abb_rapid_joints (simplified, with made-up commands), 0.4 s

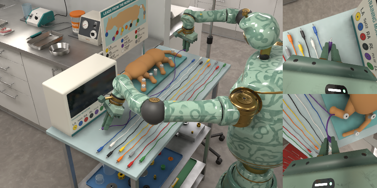R joints 116 46 -108 79 -119 104 -80, 579 -348 127, 9 -13 -99, 98 -18 11, 11. L joints 105 43 -108 81 -145 104 -114, 599 386 61, 19 46 -87, 86 -50 -8, 11. Torso joints 312. Base. Camera -141 1184 1003, 46 -67 -58, -83 -55 -2
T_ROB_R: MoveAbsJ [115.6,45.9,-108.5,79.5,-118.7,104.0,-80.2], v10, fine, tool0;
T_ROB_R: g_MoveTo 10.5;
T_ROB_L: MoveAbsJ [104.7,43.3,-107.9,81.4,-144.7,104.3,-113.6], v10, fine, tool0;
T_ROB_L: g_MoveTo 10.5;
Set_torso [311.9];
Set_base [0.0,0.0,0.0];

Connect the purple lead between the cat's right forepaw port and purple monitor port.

T_ROB_R: MoveAbsJ [108.6,49.9,-94.2,87.4,-111.8,96.6,-64.8], v200, fine, tool0;
T_ROB_R: g_MoveTo 0.0;
T_ROB_L: MoveAbsJ [106.3,45.0,-108.4,87.1,-144.5,98.8,-122.6], v60, fine, tool0;
T_ROB_L: g_MoveTo 0.1;
Set_base [-0.1,0.0,0.0];
